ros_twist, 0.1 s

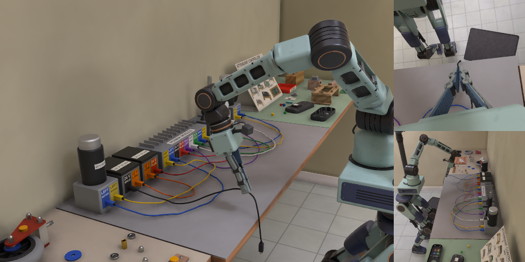R 339 260 98, -36 -5 -93, -16 99 1, 2. Base. Camera -121 1290 661, 49 -81 -33, -86 -50 -3

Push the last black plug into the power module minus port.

twist: {linear: {x: 0.065, y: -0.027, z: 0.173}, angular: {x: 0.02, y: -0.05, z: 0.30}}
gripper: {position: 0.000}
cmd_vel: {linear: {x: 0.000, y: 0.000}, angular: {z: 0.00}}
